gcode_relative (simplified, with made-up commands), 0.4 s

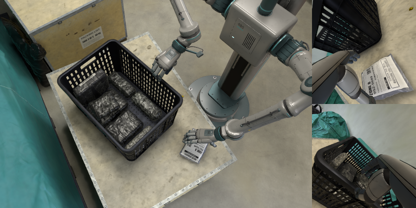R 555 -100 312, 24 -8 -97, 97 9 23, 42, tips 15 19 122, 21 76 123, 4 76 123, -12 77 119, -28 78 107. L 570 202 83, 22 9 -97, -55 83 -5, 93, tips 15 28 112, 21 -121 107, 4 -123 111, -13 -123 108, -30 -117 85. Camera 975 313 1256, -29 -31 -90, -76 65 2

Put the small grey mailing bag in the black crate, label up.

T1 G91 G1 X0.0 Y0.0 Z0.0 A0.0 B0.0 C0.0 S42.1
T2 G91 G1 X-2.5 Y-4.5 Z-0.5 A2.1 B1.0 C-11.8 S93.1
